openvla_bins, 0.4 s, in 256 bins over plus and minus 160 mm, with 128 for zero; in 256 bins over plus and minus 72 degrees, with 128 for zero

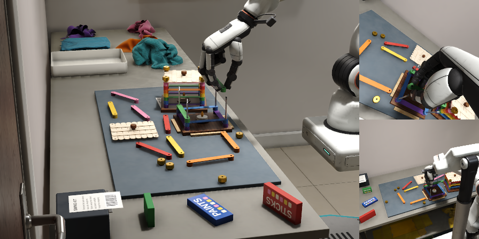R 128 -110 1811, 2 93 37, -99 8 -14, 12, tips 22 49 177, 34 82 178, 9 83 178, -14 60 80, -31 59 72. Base. Camera 711, 0 -93 -36

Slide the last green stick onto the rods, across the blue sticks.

133 124 137 129 128 128 0 128 128 128 128 128 128 128 128 128 128 128 128 128 128 128 128 128 128
